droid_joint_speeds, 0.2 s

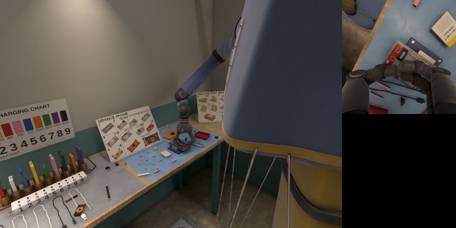R joints 62 74 -106 118 -54 -26 126, 440 -467 33, 0 0 -100, 100 2 0, 6, tips 0 -14 155, 15 14 160, -15 14 160. Torso joints 920. Base. Camera 155 648 676, 30 -89 -33, -95 -30 -5

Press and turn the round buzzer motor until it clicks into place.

[-0.01, -0.01, 0.00, -0.02, 0.02, 0.01, -0.02, 0.94, 0.000, -0.005, 0.007, 0.000, 0.000, 0.000, 0.000, 0.000, 0.000, -0.002, 0.000, 0.000, 0.00]
